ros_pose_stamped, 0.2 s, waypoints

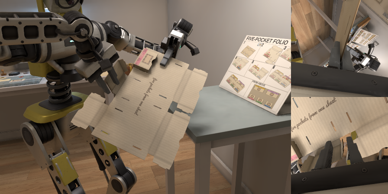R 325 -73 1001, -10 52 -85, -22 -84 -49, 30. L 376 147 1027, 5 -85 -52, 48 -44 76, 1. Camera 817 -555 1191, -57 75 -33, 81 59 -6
right_pose: {position: {x: 0.3251, y: -0.0731, z: 1.0011}, orientation: {x: -0.956, y: 0.093, z: 0.080, w: 0.267}}
right_gripper: {position: 0.0302}
left_pose: {position: {x: 0.3756, y: 0.1466, z: 1.0268}, orientation: {x: 0.842, y: 0.228, z: -0.098, w: 0.478}}
left_gripper: {position: 0.0014}

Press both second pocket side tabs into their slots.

right_pose: {position: {x: 0.3280, y: -0.0771, z: 1.0111}, orientation: {x: -0.957, y: 0.084, z: 0.077, w: 0.266}}
left_pose: {position: {x: 0.3756, y: 0.1468, z: 1.0269}, orientation: {x: 0.845, y: 0.226, z: -0.096, w: 0.475}}
left_gripper: {position: 0.0001}
